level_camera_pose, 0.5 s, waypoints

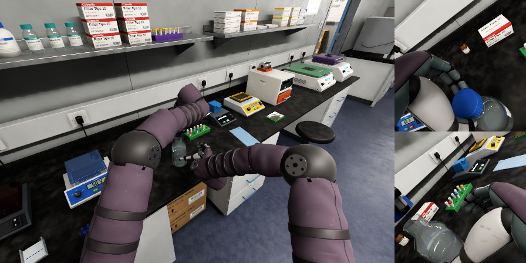R -34 597 673, -73 35 59, 62 0 78, 114, tips 15 -24 137, 21 109 141, 4 109 141, -13 110 136, -28 111 118. L -97 509 724, 1 100 0, 74 0 -67, 41, tips 15 -10 140, 23 -67 141, 6 -66 141, -9 -37 57, -23 -35 52. Camera 723, 0 58 82, 100 0 0
R492649418427535559562500578114t500500500i500500500m500500500r500500500l500500500 L476627431501600500574500433041t500500500i500500500m500500500r500500500l500500500

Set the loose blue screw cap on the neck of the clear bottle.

R490651419427535559563500578114 L476627431500600499574500433026t501479497i498511497m500510497
